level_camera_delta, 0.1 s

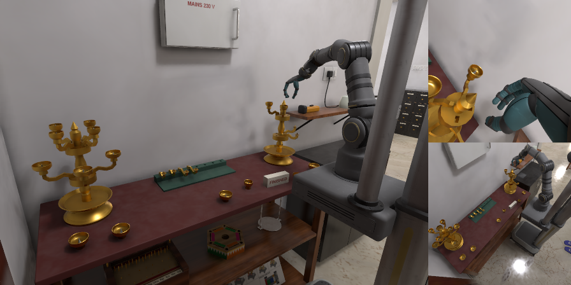R 393 175 1283, -3 100 0, -69 -2 72, 22, tips 13 22 105, 20 57 105, 5 57 105. Base. Camera 523, 0 32 95, 100 -1 0

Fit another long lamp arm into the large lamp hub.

R433486468506492494499t500500500i500500500m500500500 B500500500
